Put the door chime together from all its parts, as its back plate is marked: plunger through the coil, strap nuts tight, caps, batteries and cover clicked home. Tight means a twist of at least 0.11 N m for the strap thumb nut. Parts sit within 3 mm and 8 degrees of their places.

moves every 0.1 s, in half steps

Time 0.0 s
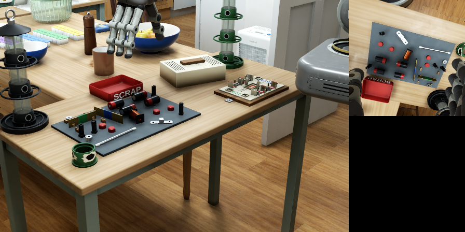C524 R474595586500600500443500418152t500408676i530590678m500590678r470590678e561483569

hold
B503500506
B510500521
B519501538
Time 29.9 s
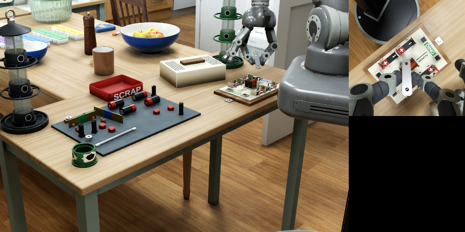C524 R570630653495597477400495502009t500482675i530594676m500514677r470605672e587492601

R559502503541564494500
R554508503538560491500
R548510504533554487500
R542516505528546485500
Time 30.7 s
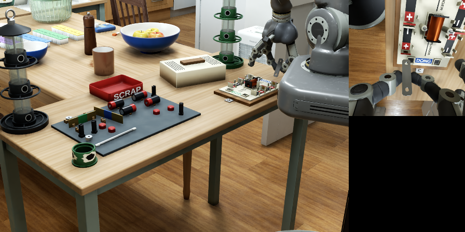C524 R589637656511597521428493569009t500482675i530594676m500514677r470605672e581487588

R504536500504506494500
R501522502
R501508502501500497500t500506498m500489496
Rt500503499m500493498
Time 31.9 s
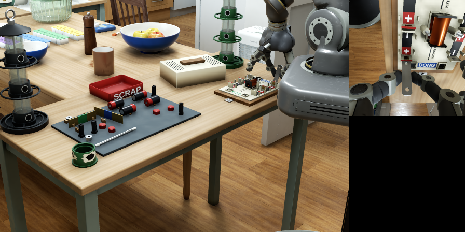C524 R588642655515596523430494571010t500481675i530602673m500515678r470611668e574489590

R487490486498500501500
R487494486
R489496490
R489498490499500503500
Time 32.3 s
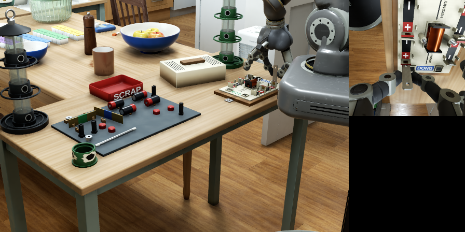C524 R585640652514596522430494571010t500481675i530602673m500515678r470611668e574488587

R489500490495500504500
R490500489492500506500
R491502491491500509500
R491504491492500510500
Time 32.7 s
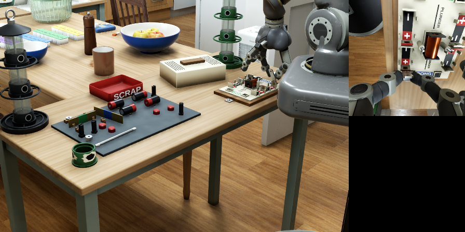C524 R583640650510598517430495571010t500481675i530602673m500515678r470611668e578488588

R492506493490500511500
R492508493490500511500
R493508494492500510500
R495510494492500510500m500494498r500501499
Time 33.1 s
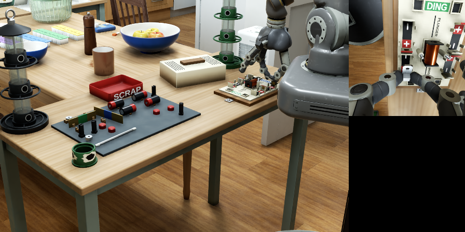C524 R581642648503599511430494572010t500481675i530602673m500515678r470611668e584488591

R495510494491500509500i500500499
R497510497493500508500
R497510497494500507500i500501499
R497508499
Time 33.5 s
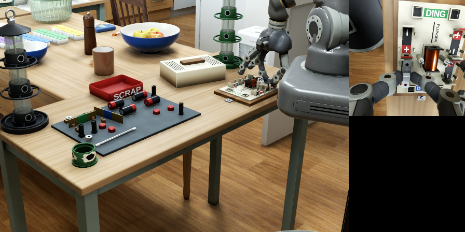C524 R580644647496600505431494572010t500481675i530602672m500515678r470608670e587489595

hold
hold
hold
R502502499498500501500t500502499m500496498r500503498
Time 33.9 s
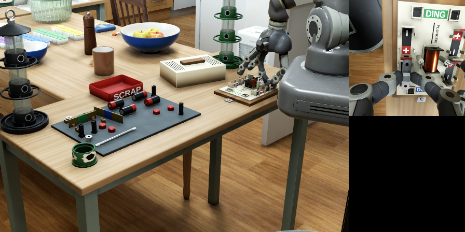C524 R580645647496600505431494572010t500481675i530603672m500515678r470608670e587489596

Rt500501500m500499500r500501499
Rt500499500m500501500r500501500
Rt500497500m500502500
R498498501495500494500t500496500m500503500r500501499
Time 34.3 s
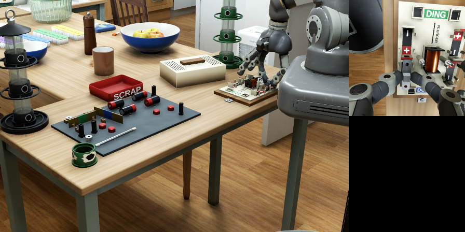C524 R580645647496600504431494572013t500480675i530603672m500516678r470608670e588490596

R496496502489500490500t500496500m500503500r500500501e479506507
R496494502491498491500t500498500i500506497m500504500r500504498
R501494502i500513492r500509493
R500496500500500500500i500515490r500512491
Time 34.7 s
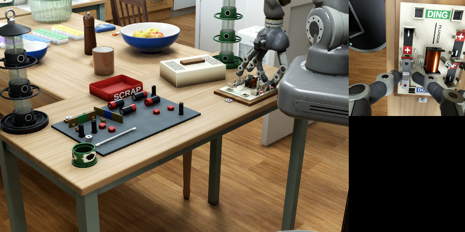C524 R580644647501600498430502572019t500477676i530606671m500520678r470608670e584490597

Ri500514490m500501500r500509493
Rt500499500i500510492m500501500r500505496
Ri500506495r500505496
Rt500503500i500504497m500496500r500509492
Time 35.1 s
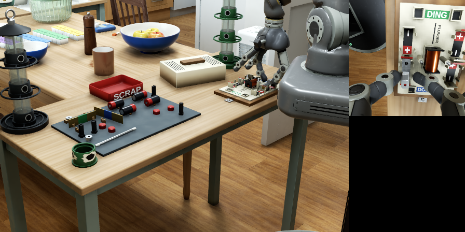C524 R580644647501600499430502572021t500476676i530623659m500521678r470616664e585490597

Rt500504500
Rm500495500
Rt500504500m500495500
Rt500504500m500495500
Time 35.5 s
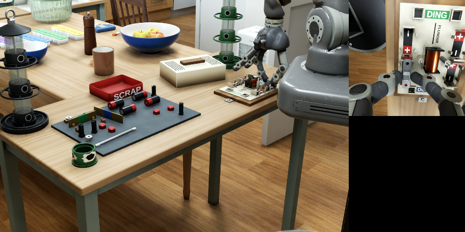C524 R580644647501600499430502572013t500480676i530624658m500516678r470621661e585490597

Rt500501500m500499500
Rt500504499i500500499m500493497r500503497
Rt500509496i500496503m500485493r500499501
R500498500t500513494i500493506m500479490r500495504
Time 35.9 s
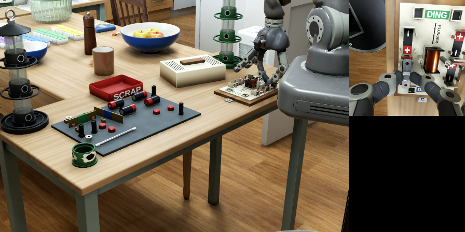C524 R580644647501600499430502572009t500481676i530620661m500514678r470620661e585490597

R500478500i500493505r500493506
R498458501500506500500t500513495i500494504m500479491r500492506
R486460502500540500500i500495504r500493505
R472472506500576500500i500492505
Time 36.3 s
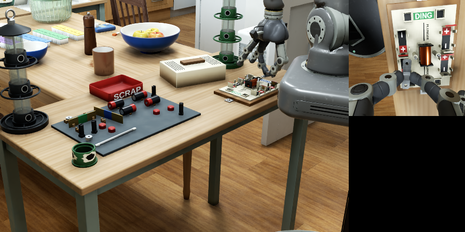C524 R577636648500600499447501585008t500482675i530611668m500514677r470608670e585488591

R468486508500594500500r500499501
R472494506500600500500
R475500507498604501500i500495503
R473500508500602500500
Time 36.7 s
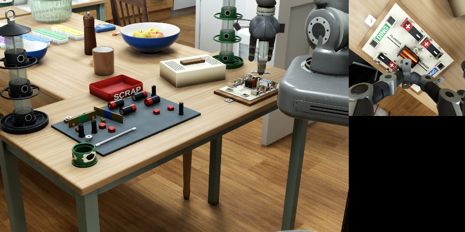C524 R572635649499600498513502599008t500482675i530604672m500514677r470608670e579488590

R474502506500592500500
R476504505500578500500
R483508506500556500500
R486512504500534500500
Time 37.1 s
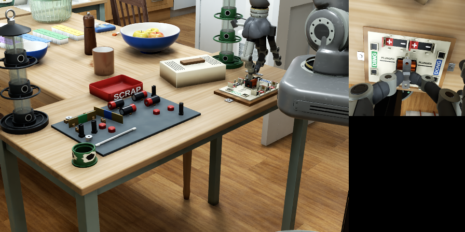C524 R566637651499600498569502572008t500482675i530601674m500514677r470608670e572490590

R494508501500516500500
hold
hold
R500506500500502500500
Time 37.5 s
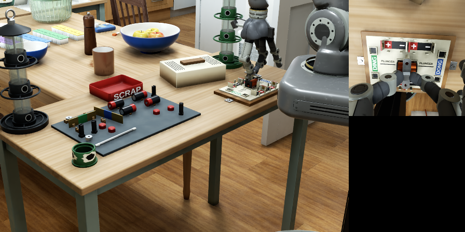C524 R566637651499600499572502569008t500482675i530601674m500514677r470608670e571491590

R500510500500504500500
R501508502
hold
R499500503
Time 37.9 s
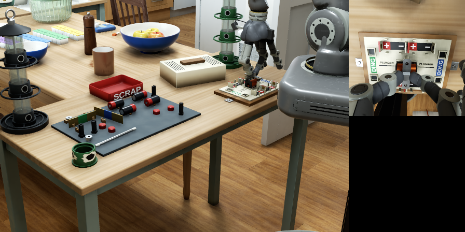C524 R566639651499600498573502568008t500482675i530601674m500514677r470608670e570492592

R496500502
R497500497500502500500
R498500496
R503502497
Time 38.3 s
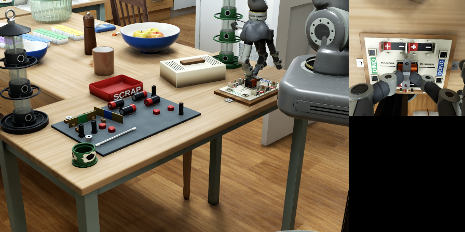C524 R566639651499600499574502567008t500483675i530601674m500514677r470608670e570491591

R505502497
R503502503
R502502504
R499506503
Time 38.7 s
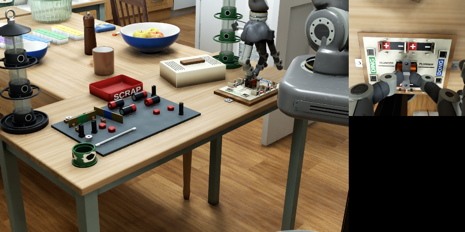C524 R566640651499600498574502567008t500482675i530601674m500514678r470608670e570492592

R497512499
R497510499
R500506500
hold
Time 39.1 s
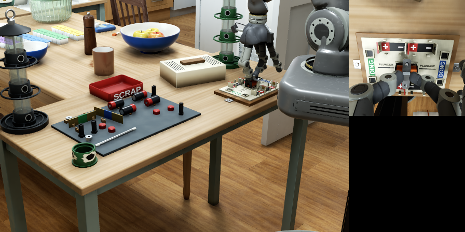C524 R566642651499600498574502567008t500483675i530601674m500514678r470608670e569493593

hold
hold
Rt500506498m500489496
Rt500499500m500499500
Rt500498500m500501500
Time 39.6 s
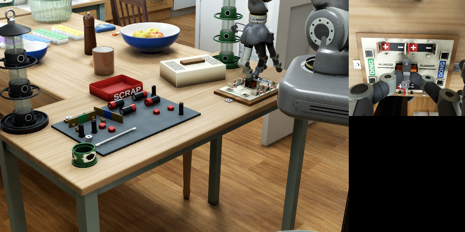C524 R566642651499600498574502567010t500481675i530601674m500515678r470608670e569493593

Rt500497500m500502500
Rt500497500m500503500
Rt500497500m500503500
hold
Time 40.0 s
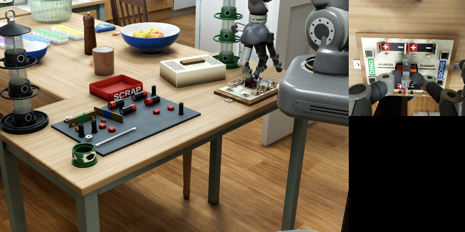C524 R566641651499600498574502567017t500478675i530601674m500518678r470608670e569493593

Rt500499500i500510494m500503500r500507495
Ri500514491m500503500r500508494
Rt500499500i500513491r500508494
R497488499i500511492r500507494
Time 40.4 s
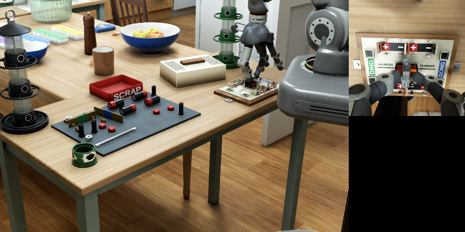C524 R566641651499600498574502567020t500477675i530614666m500521678r470616664e569493593

R494464496500498500500i500509493r500508494
R470458483500492500500i500507494r500507494
R430470464502484499500i500504496
R400486452501476497500i500504497
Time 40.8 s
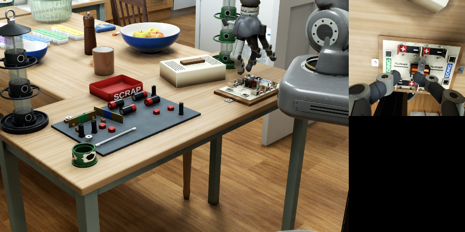C524 R555634645499600499568501574021t500477675i530620661m500521678r470623659e570489585

R391494447503470497500i500503497r500502498
R391498447504466498500i500504496
R389500446502464499500
R388502444502462499500r500503497
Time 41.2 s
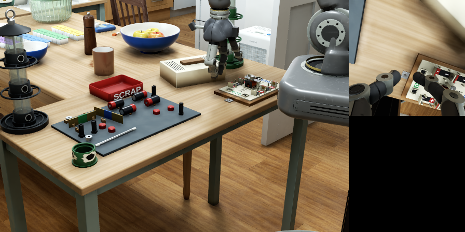C524 R530633633501600502546498589021t500476675i530624657m500521678r470622659e563489578

R391502445502460499500
R392500444502460499500
R391498445503458501500
R391500445504456500500
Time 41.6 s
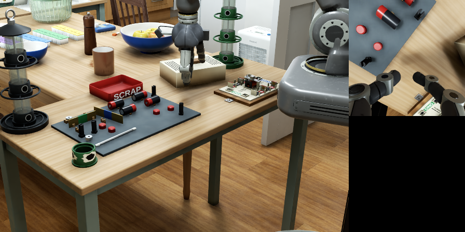C524 R509633622502600504519496598021t500476675i530624657m500521678r470622659e555491573

R393500446504458500500
R393500446503458503500
R391500447503456503500
R391500445503458501500
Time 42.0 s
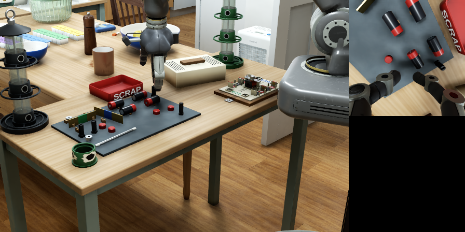C524 R481634609499600508481492598021t500476675i530624657m500521678r470622659e546496568

R391500445503460503500
R393500446503460503500
R393500446503462503500
R391500445502464504500
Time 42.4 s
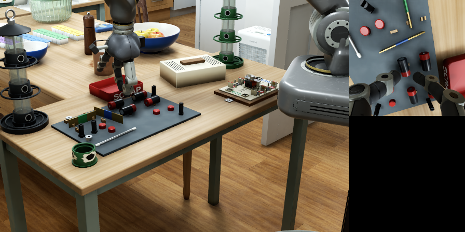C524 R460634598496599510456490589021t500476675i530624657m500521678r470622659e535503565

R391502447502466504500
R399510450502470504500e453546498
R411522455502474504500
R436532470502482504500
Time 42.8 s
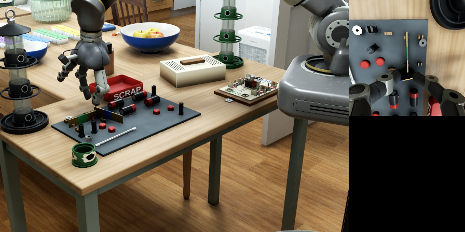C524 R437636586493599509436488576021t500476675i530624657m500521678r470622659e524514564

R464538484502488504500
R484530494
R497512499
hold
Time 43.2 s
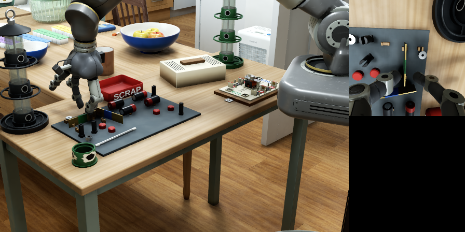C524 R432642584491599510432487572021t500476675i530624657m500521678r470622659e520519563

R500498500
hold
R501508502500498500500t500501500m500497499r500502498
R502522504t500505499i500497503m500490497r500500499
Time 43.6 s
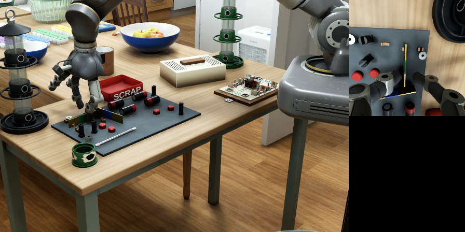C524 R432643584491599510431487572020t500477675i530624657m500520678r470621660e520519563

R502530504498498501500t500501500i500500501m500497499r500503497
R501530502t500506498i500496504m500491497r500501499
R503522501t500500501i500501499m500504502r500503497
Rr500503497
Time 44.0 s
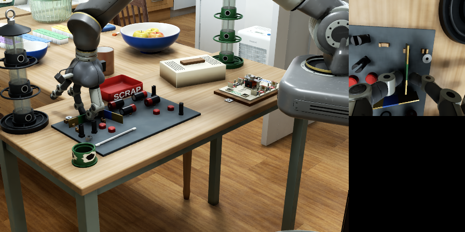C524 R432649584491599509431487571010t500480675i530622660m500513676r470619662e518522564

Rr500503497
Ri500503497r500507494
hold
Rt500505500m500495500
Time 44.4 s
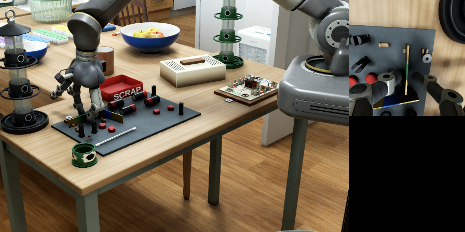C524 R432649584490599509431487571017t500479676i530622659m500519678r470622660e518522564

hold
Rt500506500i500503497m500494500
Rt500505500m500494500
Rt500505500m500494500
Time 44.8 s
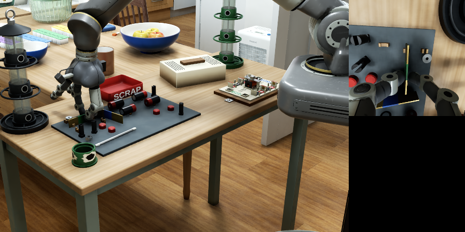C524 R432649584490599509431487571003t500485676i530621660m500512678r470625657e518522564

Rt500505500m500494500
R500488500t500503500
R500468500t500507497i500502498m500489495r500498501
R513450500502488499500t500513493i500498501m500479488r500495504
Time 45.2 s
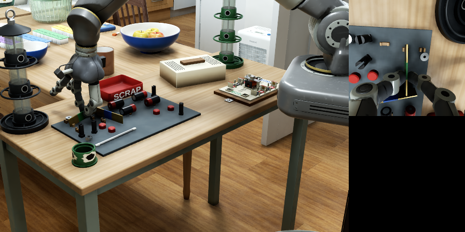C524 R433644584490599509430487570000t500487676i530620661m500509679r470623658e519520564

R541442498501468497500t500519490i500495504m500471483r500493506
R565452498500446500500t500518491i500493505m500473484r500492506
R581476500498426501500t500518491i500495504m500472484r500492506
R586496500499414498500i500497502r500492506
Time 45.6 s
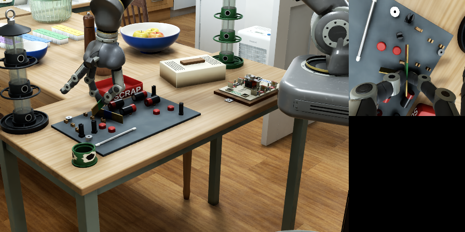C524 R448636584487599504406486531000t500488675i530609670m500508678r470614665e531507570

R584502501499410498500r500492505
R583506499499408498500i500499500r500492505
R583512499499408498500i500501499r500492505
R574524499499416498500r500492505
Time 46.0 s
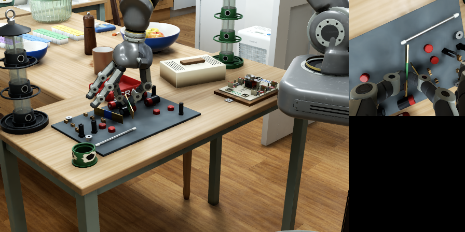C524 R464638584487599496406487469000t500488675i530604673m500508678r470606671e544500581

R564538499499430498500r500492504
R544542499499448498500
R522540499499468498500
R506530499499484498500r500496501
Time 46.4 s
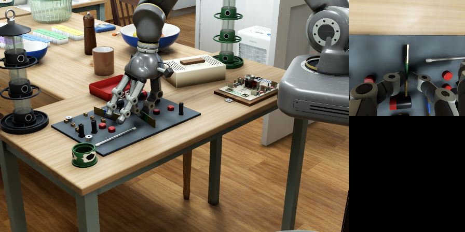C524 R474647583491599491427487432000t500488675i530603673m500508678r470597675e545503589

R503516501
R503508501500500500500
R502506499
hold
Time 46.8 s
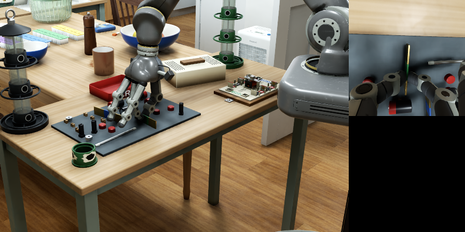C524 R475649583491599491428487432000t500489675i530603673m500508678r470594676e544504591

R500502500
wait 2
Rt500509496i500503499m500485493
R500502500t500500501i500501500m500499500
Rt500498500m500501500
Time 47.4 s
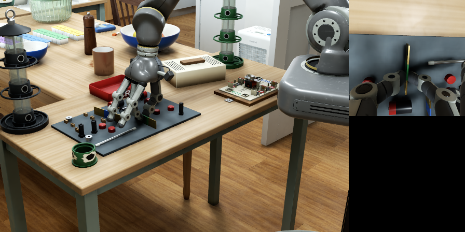C524 R474649583491599491428487432000t500487676i530605672m500510678r470594676e544504591

R500502500t500497500m500502500
Rt500496499m500503499
Rt500494500i500506496m500507500r500509496
Ri500508495m500506500r500519490
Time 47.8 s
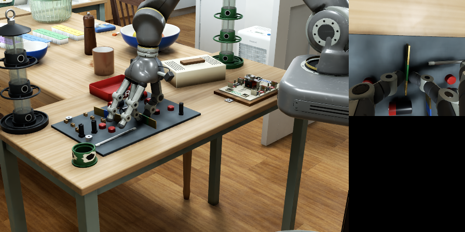C524 R475649583491599491428487432008t500483675i530604673m500515678r470599674e544504591

Rt500497500i500515489r500518490
Rt500499500i500511492r500516490
Ri500514489r500512491
R500486500i500512490r500510492
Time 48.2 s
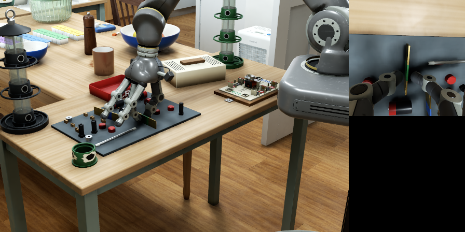C524 R474649583491599491428487432013t500481676i530614666m500517678r470618663e544504591

R500464500i500509493
R482448499500490500500i500505496r500504497
R445446499501472502500i500504496
R414464500502452504500
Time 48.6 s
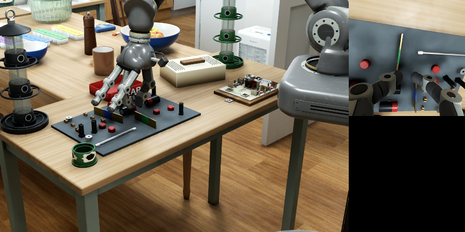C524 R469639583491599491435487425013t500481676i530623659m500517678r470625657e546502590

R396486500502434504500i500503497
R390498500502424504500i500503497
R390500500501420506500
R394500499499420507500
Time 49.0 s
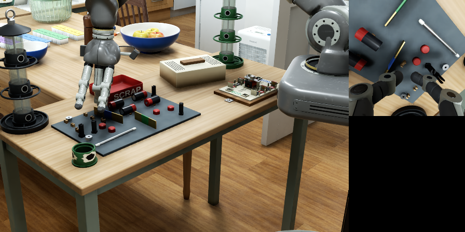C524 R442637583495599486494486401013t500481676i530621661m500517678r470625657e534517597

R399500501499426507500
R405504500499432507500i500503497
R414510500501442506500
R424516502501454506500
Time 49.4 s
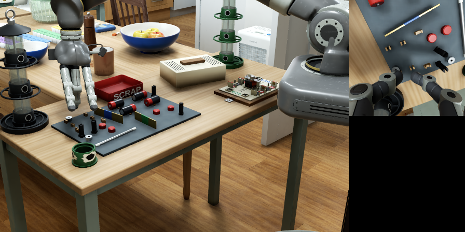C524 R423639583499599484542485410013t500481676i530619662m500517678r470625657e519538595

R445524501500468504500i500503497
R470530501500480504500
R487520501500490504500i500503497
R495506503i500506494
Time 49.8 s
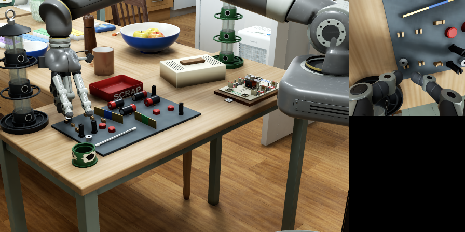C524 R417644583499599483554486417013t500481676i530618663m500517678r470625657e512550591

R498500501
hold
Rt500502500m500497500
R500508500t500503499i500506495m500494498
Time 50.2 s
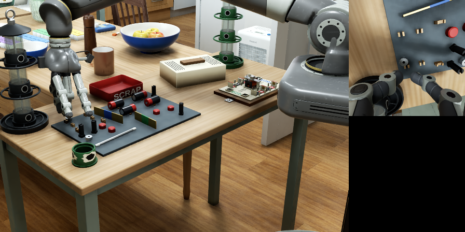C524 R416644583499599483554486417011t500482676i530619662m500516678r470625657e512550592

R499518498t500501500m500498500
R497524499t500503499m500494498
R498522501502500499500t500500501m500501501
R509514505t500503499m500496498
